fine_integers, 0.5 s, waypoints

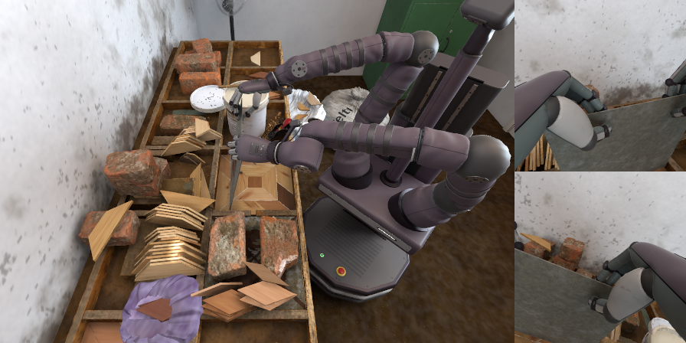R 366 -483 284, 49 -11 -87, 61 -67 43, 0, tips 15 33 139, 21 44 139, 4 45 139, -13 45 136, -27 49 121. L 462 -376 287, -16 -69 -70, -68 59 -43, 0, tips 15 -35 139, 21 -46 141, 5 -45 140, -12 -44 136, -26 -45 121. Camera 844 85 892, -44 -45 -78, -71 71 0
36607,-48270,28363,25530,10883,6002,0,1488,3286,13897,2130,4381,13891,381,4485,13874,-1326,4513,13645,-2679,4910,12075,46230,-37578,28664,8771,-24105,9024,0,1507,-3503,13863,2115,-4572,14087,462,-4545,13966,-1229,-4417,13591,-2639,-4539,12054

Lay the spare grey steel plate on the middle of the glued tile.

36417,-48077,28274,25730,10202,5915,0,2002,6997,12154,1830,2678,12786,483,3792,13522,-1093,3812,13287,-2781,4629,11987,46356,-37619,28821,8198,-24068,9056,0,1752,-6909,12266,1647,-1812,12239,477,-4095,13705,-1157,-4112,13459,-2602,-4388,12003
